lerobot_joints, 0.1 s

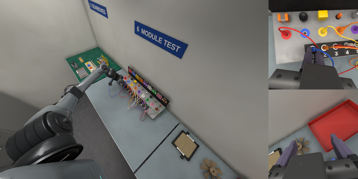R joints -6 -4 20 133 16 -77 -14, 453 -431 223, 68 -30 -67, -41 -91 0, 94. L joints 8 53 7 71 -67 -20 44, 502 578 81, 47 -13 -87, -26 -96 1, 11. Torso joints 479. Base. Head 50 55. Camera 206 56 802, 37 45 -82, 77 -64 0
{"right_j1.pos": -6.4, "right_j2.pos": -3.7, "right_j3.pos": 20.3, "right_j4.pos": 132.7, "right_j5.pos": 16.1, "right_j6.pos": -77.1, "right_j7.pos": -14.5, "right_grip.pos": 100, "left_j1.pos": 8.3, "left_j2.pos": 53.2, "left_j3.pos": 7.1, "left_j4.pos": 70.7, "left_j5.pos": -66.8, "left_j6.pos": -20.5, "left_j7.pos": 43.6, "left_grip.pos": 11, "t1.pos": 479.3, "forward.pos": 0.0, "left.pos": 0.0, "turn_left.pos": 0.0, "pan.pos": 50.5, "tilt.pos": 54.8}

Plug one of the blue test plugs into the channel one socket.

{"right_j1.pos": -6.4, "right_j2.pos": -3.8, "right_j3.pos": 20.3, "right_j4.pos": 132.7, "right_j5.pos": 16.0, "right_j6.pos": -77.1, "right_j7.pos": -14.5, "right_grip.pos": 100, "left_j1.pos": 8.2, "left_j2.pos": 53.2, "left_j3.pos": 7.0, "left_j4.pos": 70.6, "left_j5.pos": -66.6, "left_j6.pos": -20.5, "left_j7.pos": 43.5, "left_grip.pos": 0, "t1.pos": 479.3, "forward.pos": 0.0, "left.pos": 0.0, "turn_left.pos": 0.0, "pan.pos": 50.4, "tilt.pos": 54.8}
